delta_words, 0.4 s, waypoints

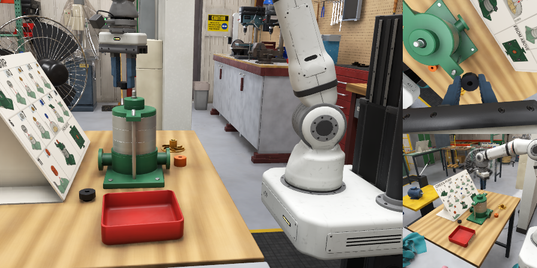R -190 116 945, 1 100 0, -92 0 40, 30. Camera 319, 1 25 97, 100 -3 0

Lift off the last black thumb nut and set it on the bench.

R left 63 down 100 away 38 cw 29 close 30
